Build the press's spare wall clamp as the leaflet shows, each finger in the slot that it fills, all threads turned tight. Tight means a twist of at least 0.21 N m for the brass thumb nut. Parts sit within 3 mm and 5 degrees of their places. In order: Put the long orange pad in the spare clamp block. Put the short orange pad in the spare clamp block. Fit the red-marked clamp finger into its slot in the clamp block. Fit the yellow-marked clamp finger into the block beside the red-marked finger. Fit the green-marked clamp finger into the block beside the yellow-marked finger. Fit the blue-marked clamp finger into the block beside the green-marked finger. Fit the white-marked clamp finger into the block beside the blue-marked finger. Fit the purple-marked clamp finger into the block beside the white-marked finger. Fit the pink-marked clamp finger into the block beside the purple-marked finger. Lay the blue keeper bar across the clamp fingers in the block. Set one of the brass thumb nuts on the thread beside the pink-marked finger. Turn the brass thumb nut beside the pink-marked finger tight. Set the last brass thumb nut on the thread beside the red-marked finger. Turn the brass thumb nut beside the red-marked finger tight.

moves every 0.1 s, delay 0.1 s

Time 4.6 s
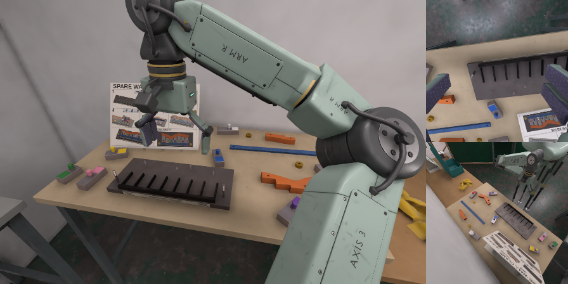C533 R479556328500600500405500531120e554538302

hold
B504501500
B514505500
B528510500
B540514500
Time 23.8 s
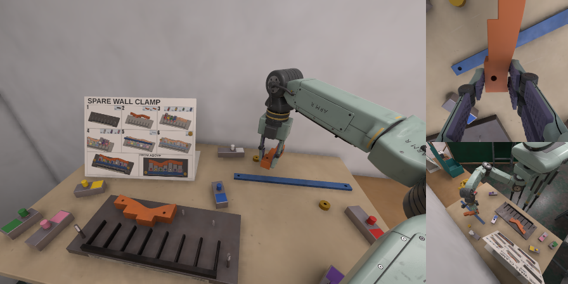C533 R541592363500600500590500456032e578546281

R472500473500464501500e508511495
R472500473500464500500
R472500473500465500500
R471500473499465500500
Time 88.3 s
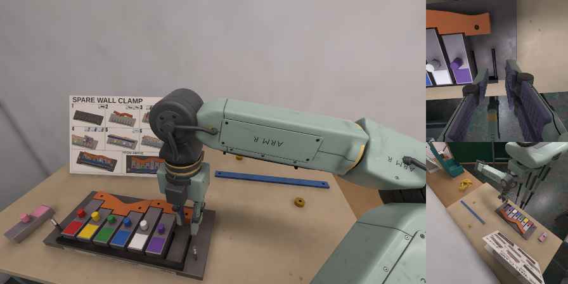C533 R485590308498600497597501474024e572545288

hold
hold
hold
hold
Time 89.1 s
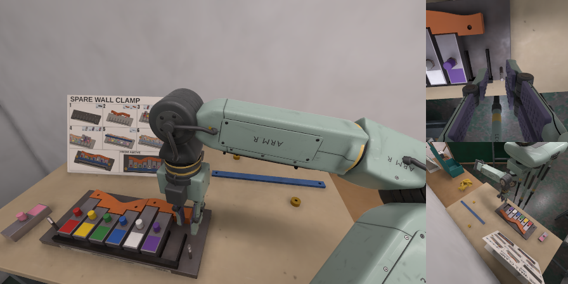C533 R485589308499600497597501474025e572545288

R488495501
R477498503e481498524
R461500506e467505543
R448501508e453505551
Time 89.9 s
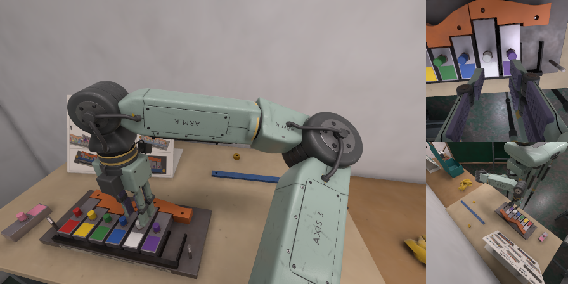C533 R446588313500600497597500474035e538545316

R437500508e437503523
R437501508501500500500e439497513
R439500508e441494506
R438500508502500501500e441497503
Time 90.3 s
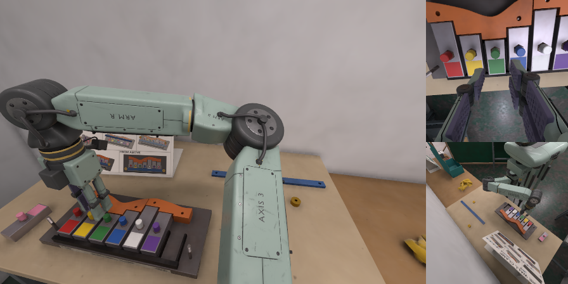C533 R423588315501600497597499474035e511544323

R438500509e441500499
R438500509e440502495
R440500509e441504491
R439501509e440506487
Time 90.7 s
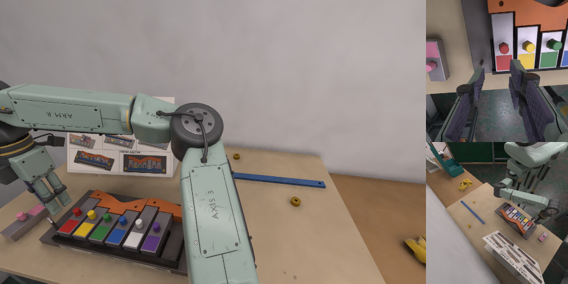C533 R396588319501600498597499474035e484545321

R439506509502500501500e440510483
R441513509
R452523507
R464529506
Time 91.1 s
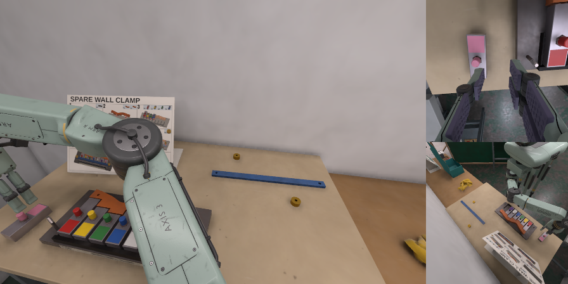C533 R372594321501600499597499474035e459551313

R480523504
R492514503
R499506502
hold
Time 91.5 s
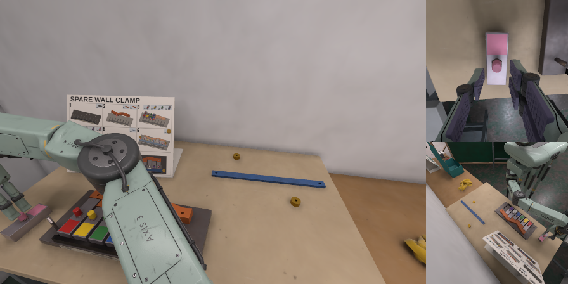C533 R366601322500600500597500474035e454555311

hold
hold
hold
R500503501
R500507501
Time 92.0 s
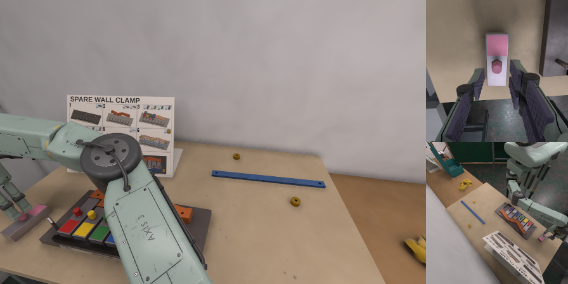C533 R366601323500600500597500474035e455555311

R500514501
R499518500
R500516500500501499500
R500511500
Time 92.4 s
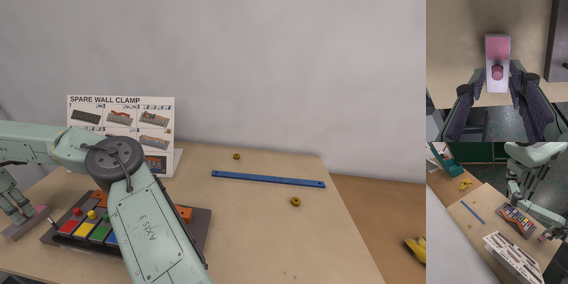C533 R366607323500600500596500474035e455558313

R500505500500500500500
R500502500500500501464
hold
hold
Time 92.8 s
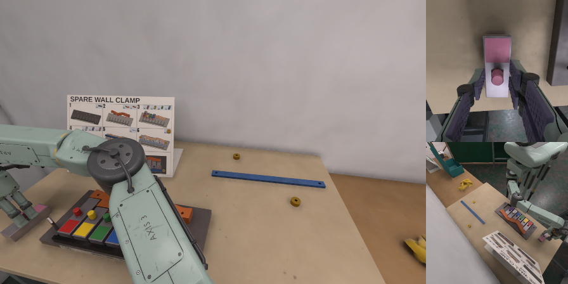C533 R366609323500600500596500473029e455559313

R500500500
hold
hold
R500500500
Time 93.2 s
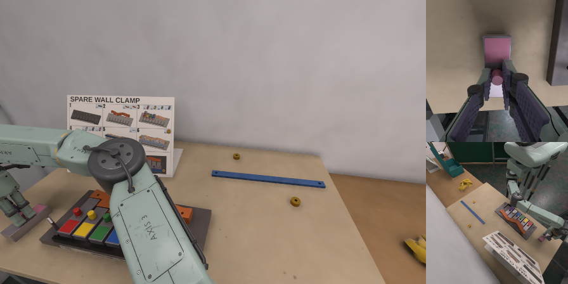C533 R366609323500600500596500473014e455559313

R500496500
R500488500500499499500
R502471500500498500500
R505455498500495501500
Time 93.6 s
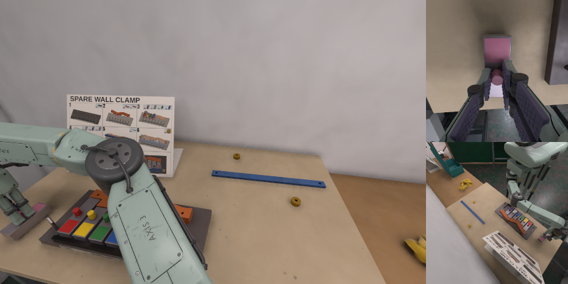C533 R367601323500600500597500475014e455556312

R516447498500487500500
R527450497500478500500
R537463496500470500500
R542479495500465500500
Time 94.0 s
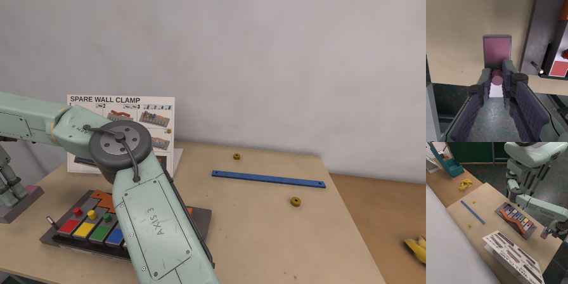C533 R379584321500600500599500511014e464547314

R544490495500462500500
R545495495500462500500
R545497494500462499500
R544497494499462499500
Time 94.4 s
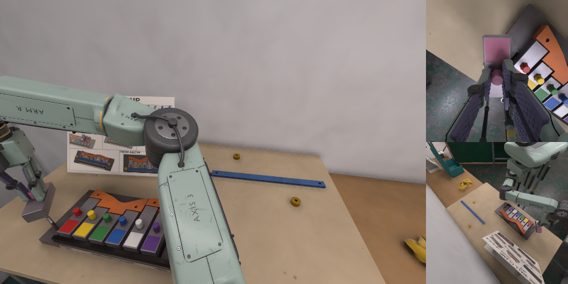C533 R396583319499600501582500557014e483546321

R545498494499461499500e539511513
R545498495499462499500e537515512
R544498495500463499500e537514509
R543498494500463500500e541501502
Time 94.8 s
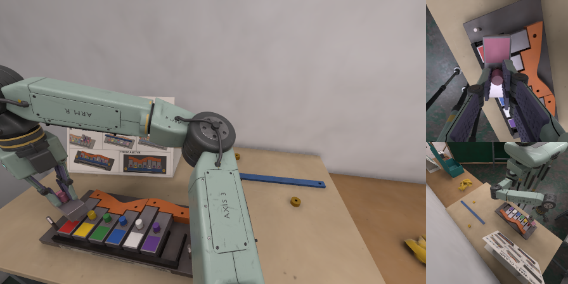C533 R418583317500600501531499595014e500552326

R544498494499462500500e543501500
R544497495499462499500e543498496
R544498495500462499500e543497493
R544497494500462500500e544498491
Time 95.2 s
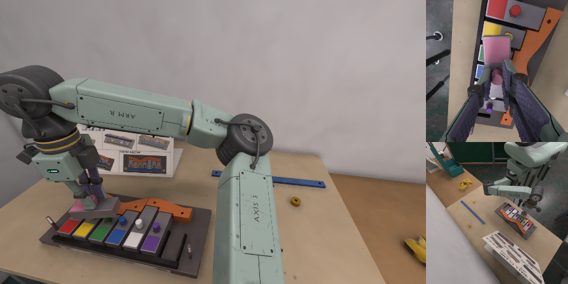C533 R434583315500600501481499598014e519551325

R543497494499463500500e544499489
R545498495499462499500e546496484
R544498495500462499500e544501484
R544498494500463500500e544502481
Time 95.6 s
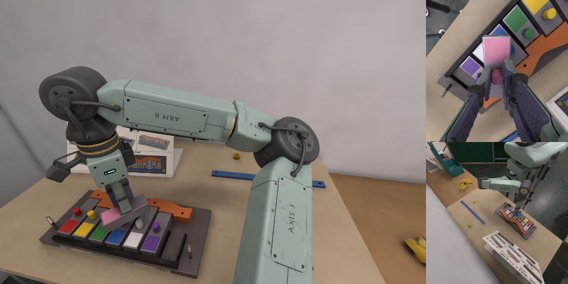C533 R453583313500600501431500573014e539551319

R543503495500463500500e545502477
R542510495499464499500e543507477
R535520496499470499500e538510478
R525526497499478500500e531507479
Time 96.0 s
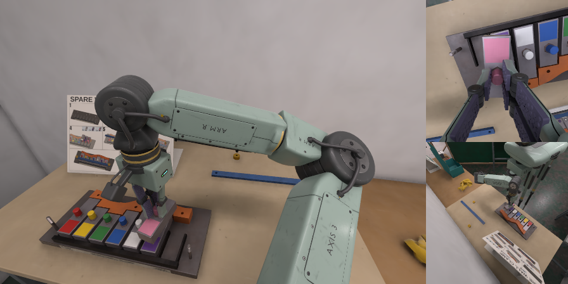C533 R471589311500600500404500529014e557554310

R514521498500487500500e519505486
R506510499500495500500e508504495
R502502499
R500499499
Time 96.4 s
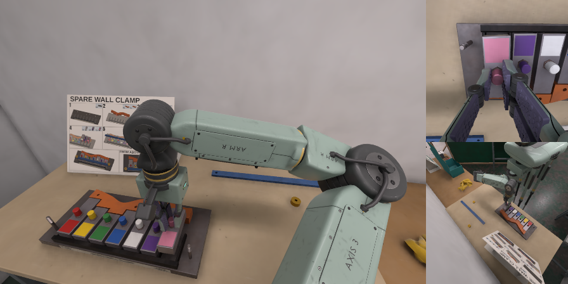C533 R475596310500600500402500517014e563557306

hold
hold
hold
R500497500499502500500
R500498499497503500500
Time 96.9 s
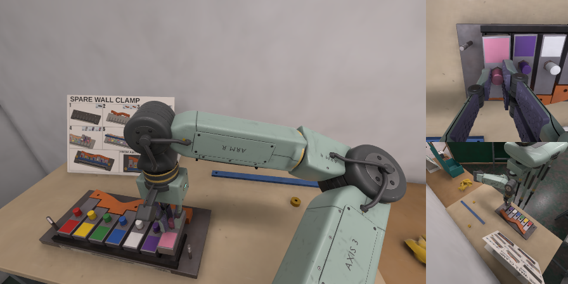C533 R475596310500600500402500518014e563557306

R500501499
R500502499
R500503500
R500503500
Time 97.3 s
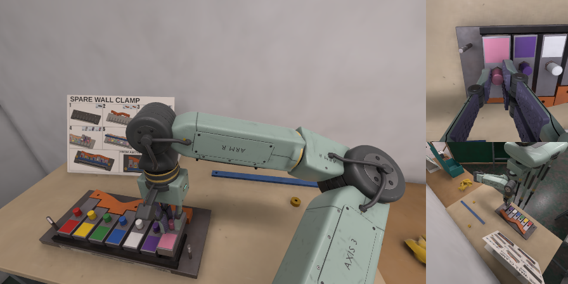C533 R475598310500600497402500520014e563558307

R500503500
R500502500500501500500
R500502500
R500503501
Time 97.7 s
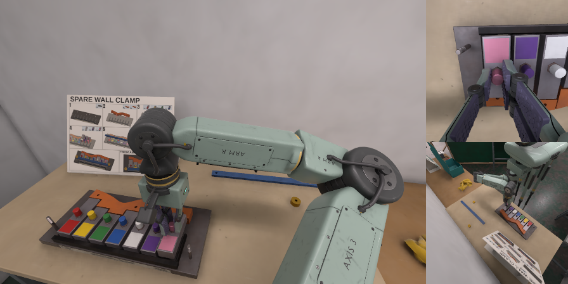C533 R475600310500600497402500521014e563559307

R500503501
R500502500
R500502499
R500503499
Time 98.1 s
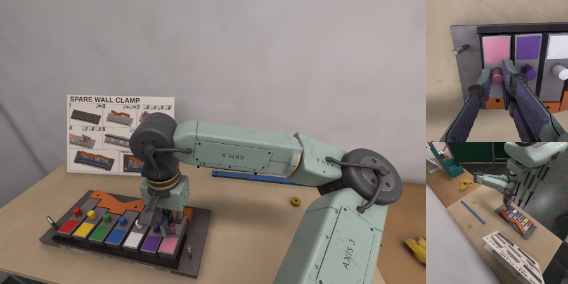C533 R475602310500600497402500521014e563560307

R500503500
R500502500
R500500500
hold
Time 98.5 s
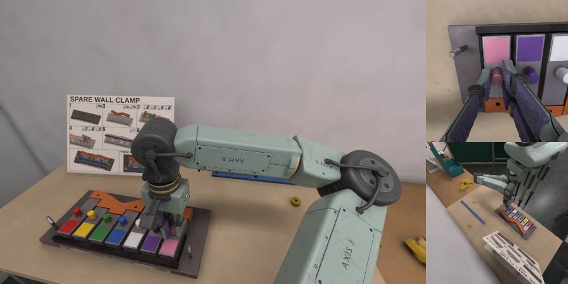C533 R475604311500600497402500521014e563561307

hold
R500497500
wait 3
R500500500500500500510
hold
hold
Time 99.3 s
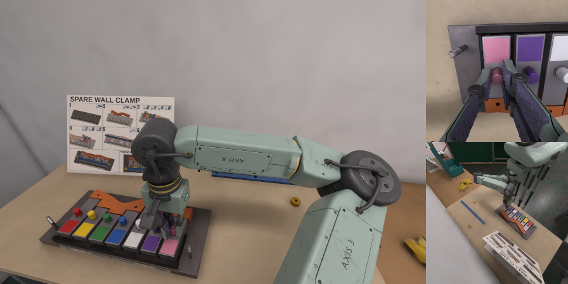C533 R475604311500600497402500521019e563561307

hold
R500499499
R500494499
R501486500
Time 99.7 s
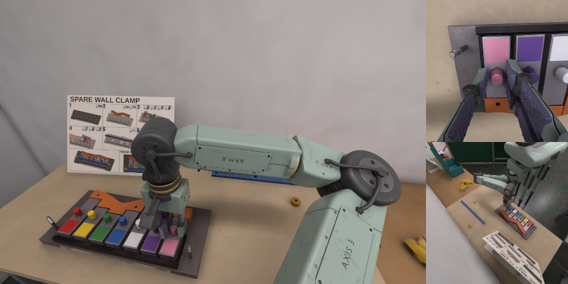C533 R475602310500600497402501521024e563560307

R503475503500501500500
R509471507500505500521
R521480516500512500500
R533490525500518500500e524486468
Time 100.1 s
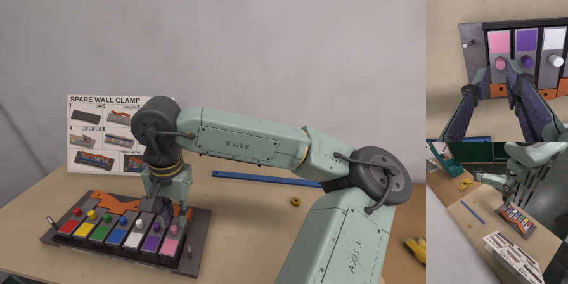C533 R479593314500600497404500529032e566557303

R543496532500523499500e527485461
R547499535501526499500e523494466
R550500538501528499500
R550500537501527499500
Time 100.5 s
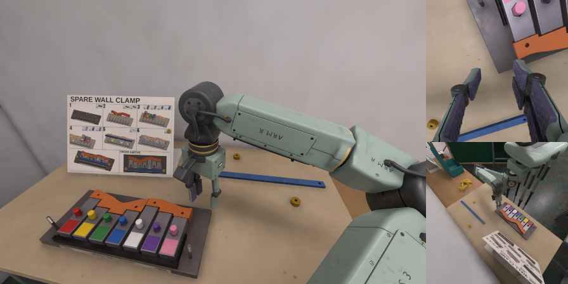C533 R499592329499600498422501562046e576553289

R551500537501527499500
R550500537501527499500
R550501538501528498500
R551501538501528498500
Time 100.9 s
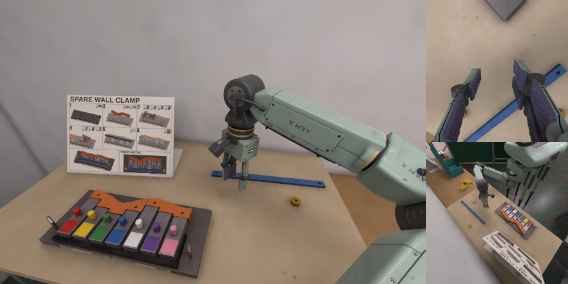C533 R520592345499600498453501588046e580554282

R549500537501527499500
R550503538501527499500
R549511538501527499500
R543520534501524499500
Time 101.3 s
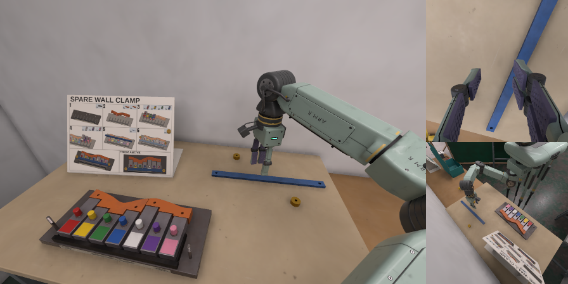C533 R544595363499600499497501600046e580554283

R535529527502520499500
R524530519502514499500
R513521511501507499500
R504512505
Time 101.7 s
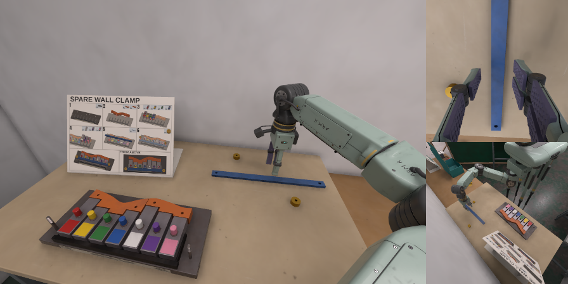C533 R553604370499600499514501599046e580559286

R500505501501500499500
hold
hold
hold
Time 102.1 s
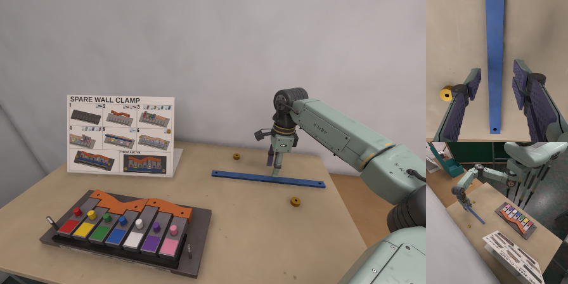C533 R553606370500600500514500599046e581560285

R499503499
R499508497
R499518497
R499525499
R499522500
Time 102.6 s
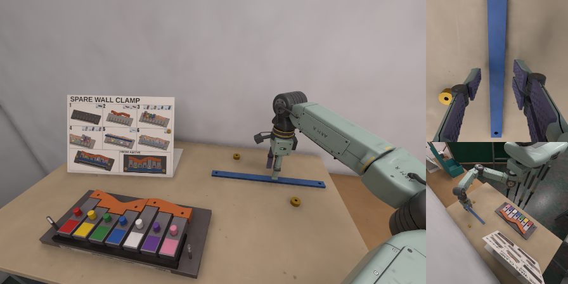C533 R553613369500600500514500599046e582563285

R500514500
R500507500
R500503500500500500460
R500501500500500500460
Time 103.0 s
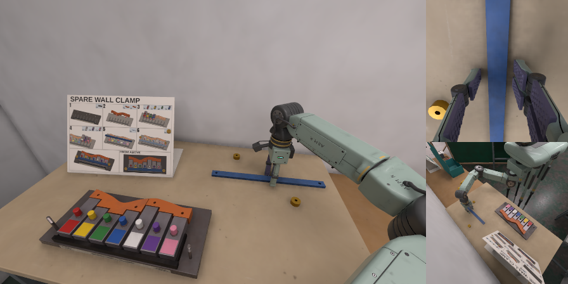C533 R553617369500600500514500599045e583565284

R500500500500500500460
R500500500500500500460
hold
hold
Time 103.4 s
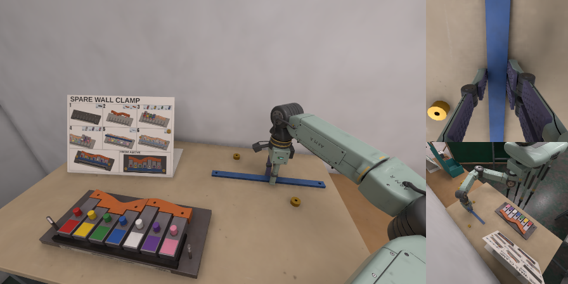C533 R553617369500600500514500599026e583565284

R500499500
R500495500
R500488500
R499471500
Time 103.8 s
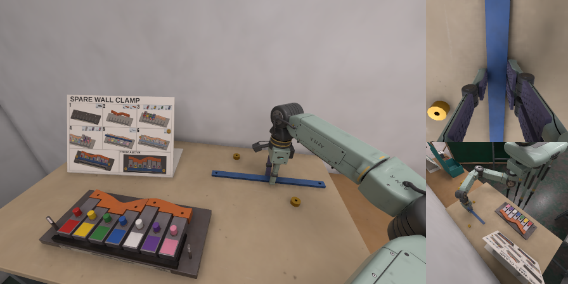C533 R553615369501600500514500599026e582564284

R497455499500498501500
R489445495500492501500
R480445490500485500500
R467449483500476499500
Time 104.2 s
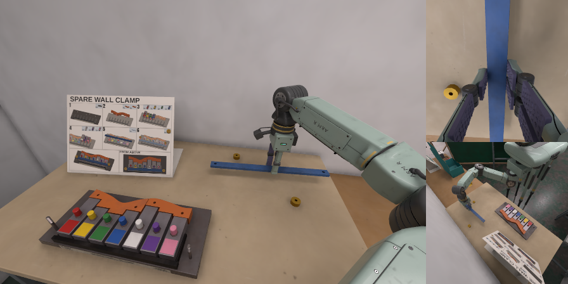C533 R550598368500600500505500600026e579554285

R457456478500469500500
R450468476500464500500
R449483475499463500500
R450494475499464500500
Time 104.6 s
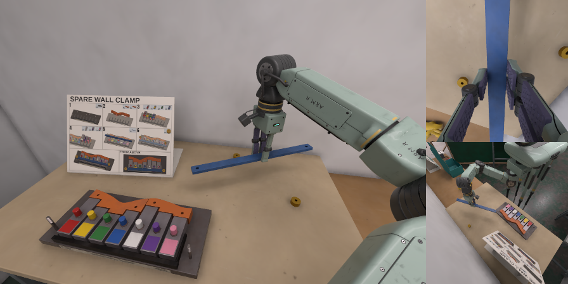C533 R531582358502600500458500591026e576549286

R450497475499464501500
R450498475498463500500
R450498475498463500500
R450498476498464501500e485501521
